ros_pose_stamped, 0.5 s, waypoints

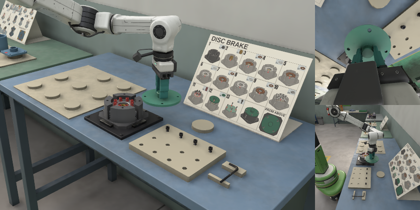R 727 -267 119, 0 0 -100, -50 -87 0, 35. Base. Camera -156 -1061 641, 66 61 -43, 69 -73 3
pose: {position: {x: 0.7271, y: -0.2670, z: 0.1194}, orientation: {x: 0.966, y: -0.260, z: 0.001, w: 0.000}}
gripper: {position: 0.0353}
base: {forward: 0.0000, left: 0.0000, turn_left: 0.000}

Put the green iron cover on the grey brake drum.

pose: {position: {x: 0.6604, y: -0.1691, z: 0.1170}, orientation: {x: 0.965, y: -0.260, z: 0.001, w: 0.000}}
gripper: {position: 0.0002}
base: {forward: 0.0003, left: 0.0000, turn_left: 0.000}
